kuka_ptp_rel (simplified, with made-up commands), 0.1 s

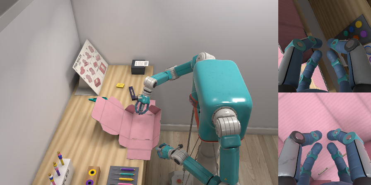R joints 34 37 -37 115 48 -80 145, 461 -131 943, 36 39 -85, 11 -92 -37, 17, tips 0 -15 124, 15 0 124, 0 15 123, -15 0 123. L joints -6 35 -38 123 32 -37 33, 334 106 848, 53 -67 -53, -78 -13 -61, 16, tips 0 15 123, 15 0 123, 0 -15 123, -15 0 123. Torso joints 514. Base. Camera 366 1164 2196, 5 -77 -64, -100 -3 -5

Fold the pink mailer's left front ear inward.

R: PTP_REL {A1 -0.56, A2 -1.40, A3 -1.09, A4 -1.74, A5 -1.99, A6 1.40, A7 -0.01}
R: GRIP(16.8)
L: GRIP(16.7)
